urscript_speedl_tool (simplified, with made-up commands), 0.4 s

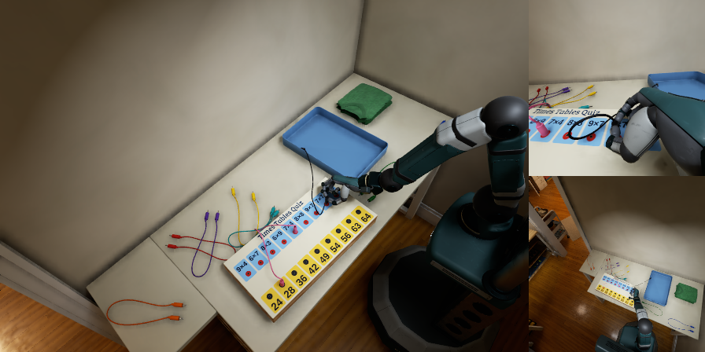R 136 1019 665, -63 69 -34, -50 -2 87, 2, tips 17 35 107, 19 58 108, 6 45 63. Base. Camera 1098, -6 79 61, 100 8 0

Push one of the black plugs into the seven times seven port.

speedl(in_tool([0.007, 0.000, -0.006, 0.02, 0.10, 0.17]), a=5)
rq_move(255)
set_thumb([0.000, 0.000, 0.000])
set_index([0.000, 0.000, 0.000])
set_middle([0.000, 0.000, 0.000])
set_base([0.000, 0.000, 0.000])
